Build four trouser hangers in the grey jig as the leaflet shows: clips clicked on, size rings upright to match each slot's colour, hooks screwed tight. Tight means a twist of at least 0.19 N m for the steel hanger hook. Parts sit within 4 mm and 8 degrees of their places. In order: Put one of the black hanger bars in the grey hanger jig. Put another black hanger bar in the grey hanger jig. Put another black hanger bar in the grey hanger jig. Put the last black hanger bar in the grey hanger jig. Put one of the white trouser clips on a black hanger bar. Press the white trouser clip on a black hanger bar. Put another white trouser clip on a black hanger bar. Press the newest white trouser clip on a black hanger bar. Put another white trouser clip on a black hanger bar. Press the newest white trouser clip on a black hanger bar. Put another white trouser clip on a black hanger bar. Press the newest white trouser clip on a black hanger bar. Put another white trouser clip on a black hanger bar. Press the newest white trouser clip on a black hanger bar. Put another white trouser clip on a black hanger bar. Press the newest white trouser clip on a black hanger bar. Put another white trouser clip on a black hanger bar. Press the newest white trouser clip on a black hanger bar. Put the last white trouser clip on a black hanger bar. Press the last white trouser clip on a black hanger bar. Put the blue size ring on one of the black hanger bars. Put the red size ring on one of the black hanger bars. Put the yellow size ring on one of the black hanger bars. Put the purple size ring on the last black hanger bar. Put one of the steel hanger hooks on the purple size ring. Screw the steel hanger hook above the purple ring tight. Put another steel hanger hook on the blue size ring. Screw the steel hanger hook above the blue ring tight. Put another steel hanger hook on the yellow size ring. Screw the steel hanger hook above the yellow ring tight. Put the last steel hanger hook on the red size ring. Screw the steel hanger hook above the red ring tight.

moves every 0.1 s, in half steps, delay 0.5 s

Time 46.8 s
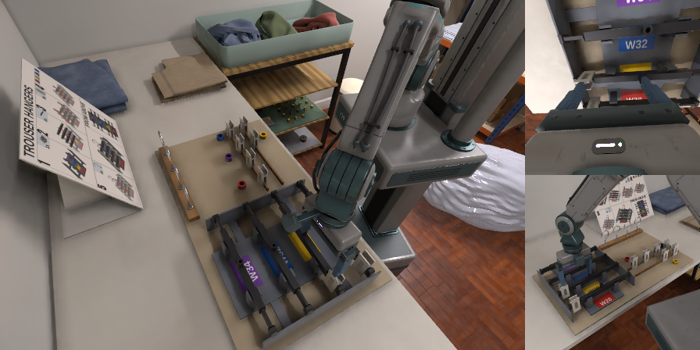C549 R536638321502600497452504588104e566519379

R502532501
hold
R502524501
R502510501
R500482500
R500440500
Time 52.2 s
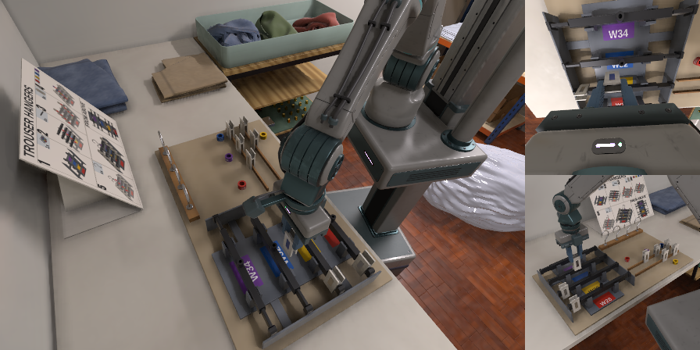C549 R520628318500600500452500588029e561521380

hold
hold
hold
hold
R498508499
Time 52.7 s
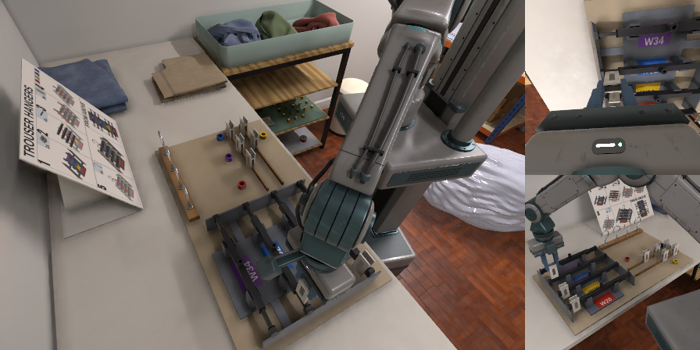C549 R525630299500600500452500588029e562531368

R498518499502500501500
R498530499
R500534500
R499538502
R499536502
R500530500
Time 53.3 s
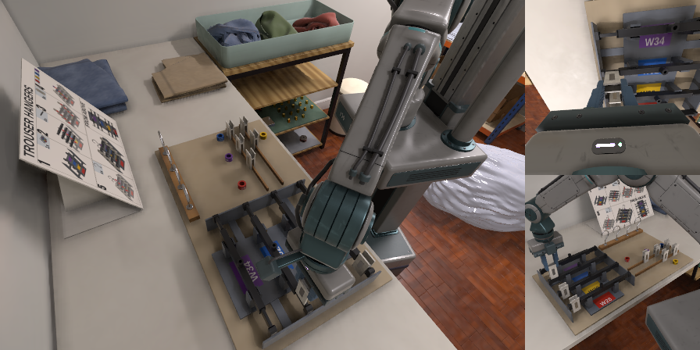C549 R525630299500600499452500588029e562531368

R500520500500500500511
R500510500
hold
hold
R500496500
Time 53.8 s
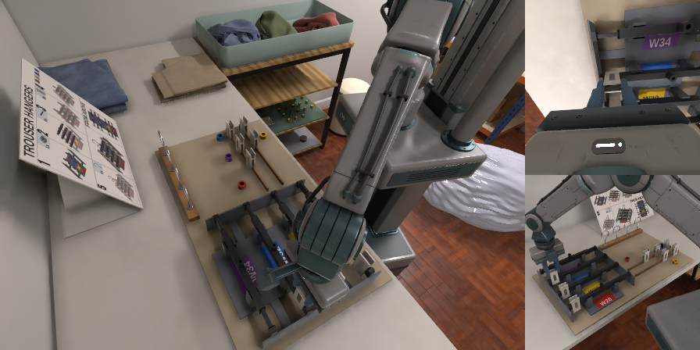C549 R525639298499600500452499588029e561535365

R500484500
R498470503500500500540
R490468520498500499540
R480474540497500498540
R473486555495500496524
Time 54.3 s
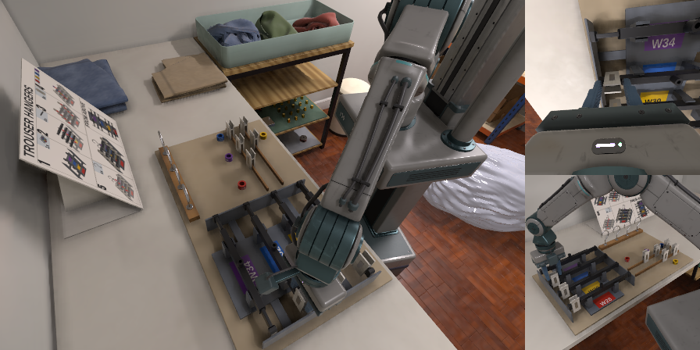C549 R525642298499600500452499588040e561537365

R473496555495500496500
R480510543
R487520527
R494526511
R499526504
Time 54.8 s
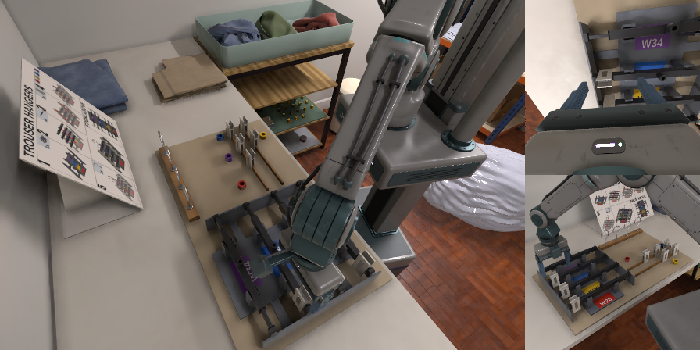C549 R523636302500600499452501588092e560532369

R502528501
R500536500500500500500
R500538500
hold
hold
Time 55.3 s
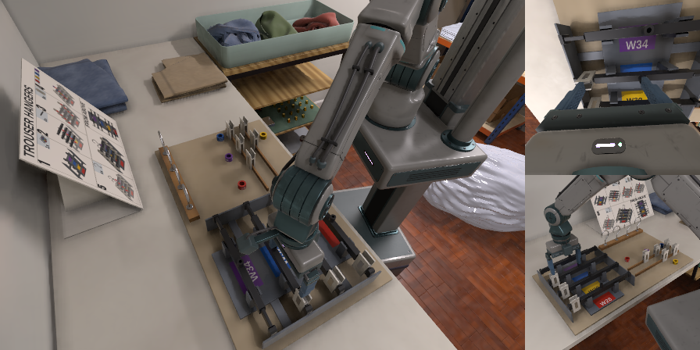C549 R518638311502600497452504588105e556530374

R502522501
R502502501
R502462501
R498422509
R488422551
R479458603500500500460
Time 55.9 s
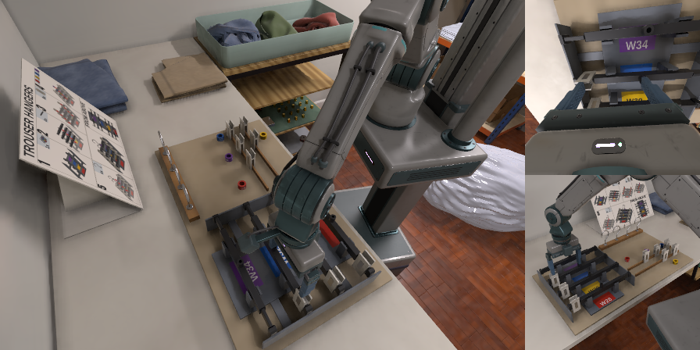C549 R518638311501600496452503588105e556530373

R471488634503500500460
R471494639503500500460
R473500638502500501477
R473502638
R470500638
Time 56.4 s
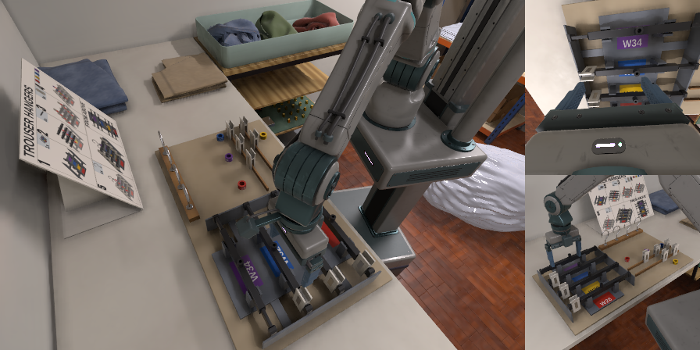C549 R518627314501600496452504588104e559523379

R471500637
R471500637503500500500
R473500638
R473500638
R471500637
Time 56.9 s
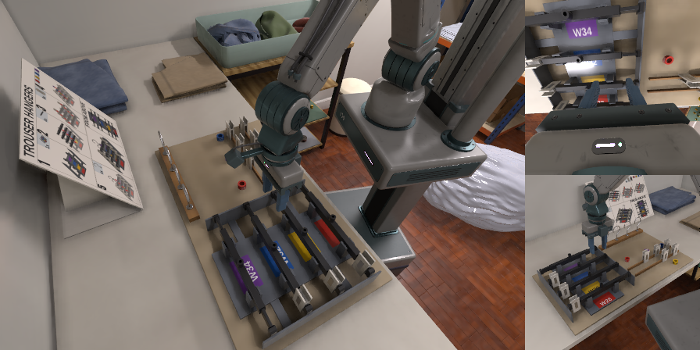C549 R510626348500600497452503588048e558512398

R471500637
R471500637
R473500638502500501500
R471502637
R471510634
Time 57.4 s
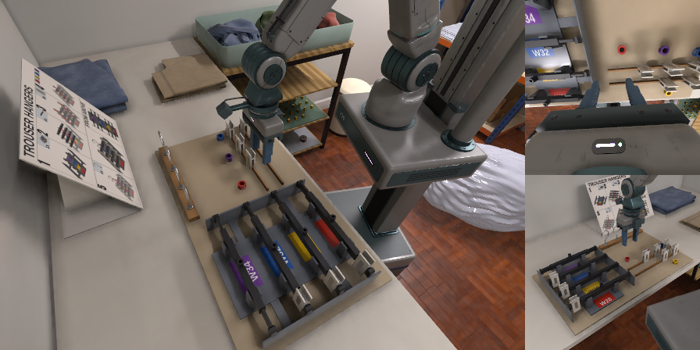C549 R503626379500600498452502588048e558506413

R471524629503500500500
R477550606
R484570573
R492568537
R497548513e467522500
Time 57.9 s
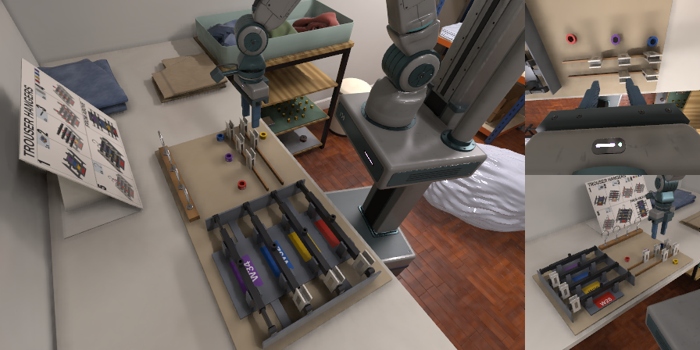C549 R494626417500600498452501588048e556505427

R500524500
hold
hold
hold
hold
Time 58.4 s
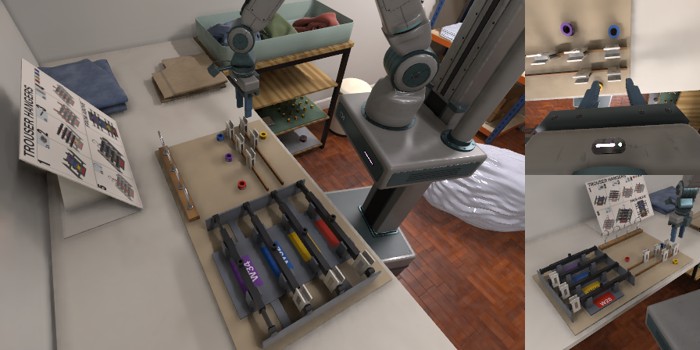C549 R489637439500600499452501588048e545512436

hold
hold
R500516500
R499530502
R499538502
R499532502500500500460
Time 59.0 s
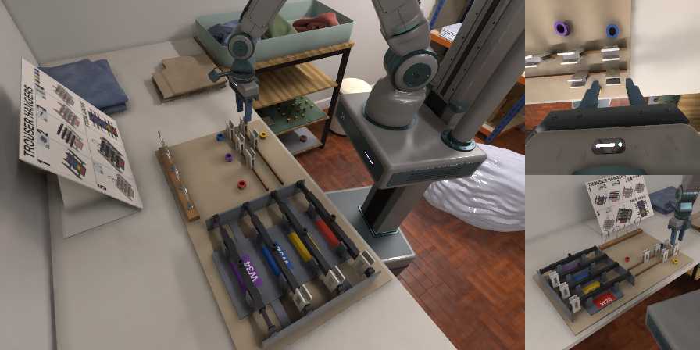C549 R489641440500600500452500588048e543513435

R500520500500500500460
R500508500499500502467
hold
R500504500
R500492500
R500472500
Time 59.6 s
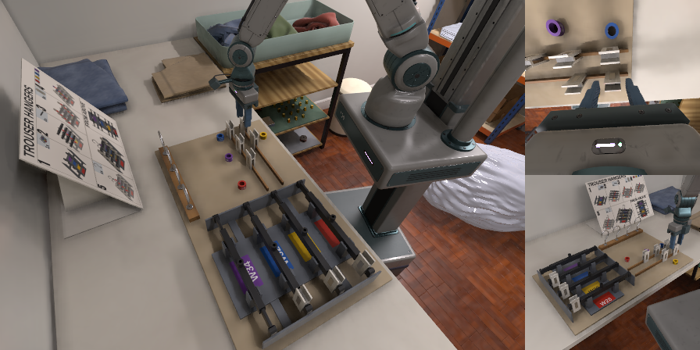C549 R489648440500600500452500588033e539517436

R501436498
R506410489
R526412457
R549434419
R565464391501500498500
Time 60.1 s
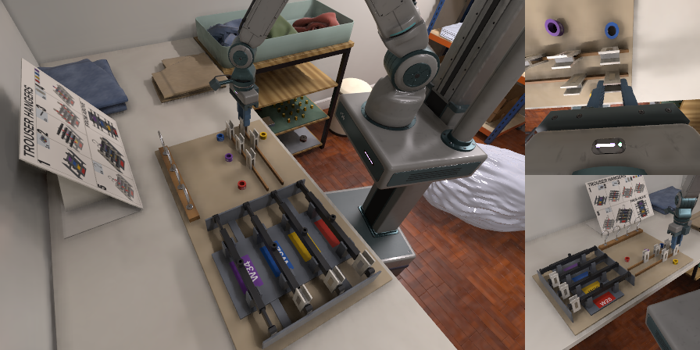C549 R489648440500600499452501588029e539517436

R570484382
R570496379
R570498379
R570500379
R570500379
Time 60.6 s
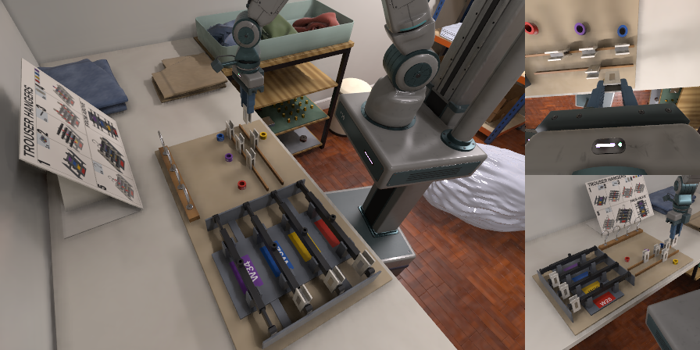C549 R492631435499600499452500588029e554506432

R570500379
R571500381499500502500
R568504388
R559506399
R542510426
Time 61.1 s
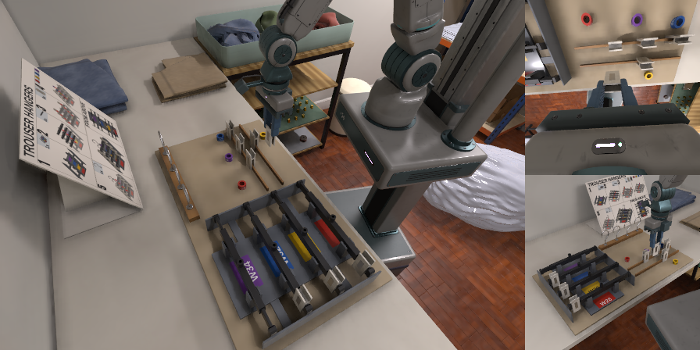C549 R510628405499600500452500588029e565502421

R526512457
R512508481
hold
hold
hold
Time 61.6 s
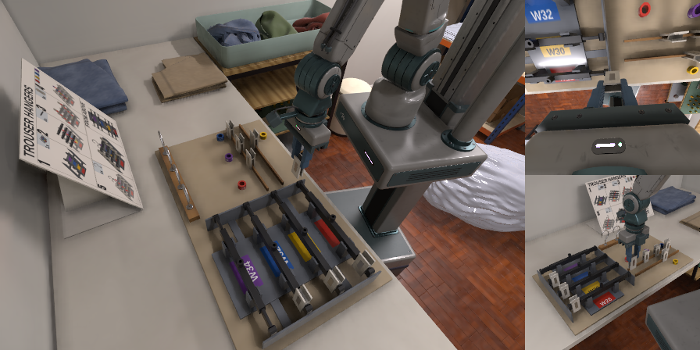C549 R529628374499600499452500588029e571501411

R497510500
R497520500500500497500
R497530500
R500534500
R500536500
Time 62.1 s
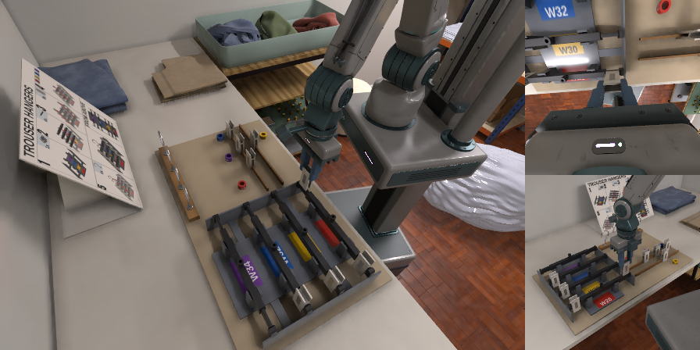C549 R533630368499600499452500588029e571502408

R500534500
R500528500
R500520500500500500511
R500512500
hold
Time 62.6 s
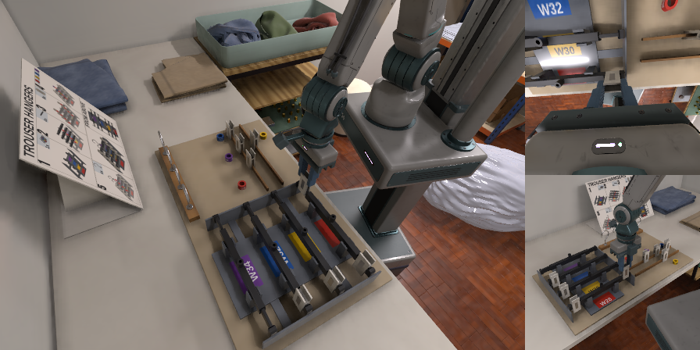C549 R532635368500600499452501588029e567504405

hold
R500496500
R500486500
R501474498500500500540
R509468484502500501540
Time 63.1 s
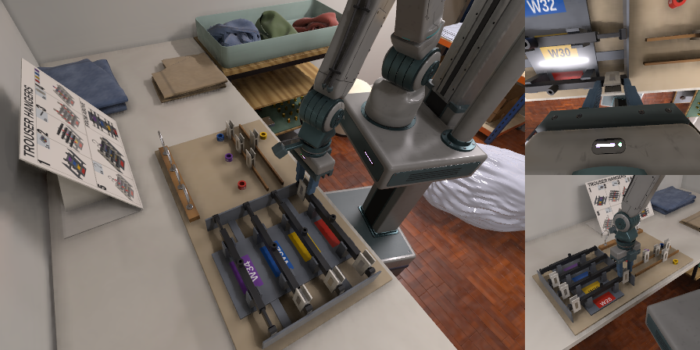C549 R532642368500600499452501588040e563507401

R517472468503500502540
R524484453503500502524
R526494449504500501500
R524504455
R518512466502500501500
R511520483
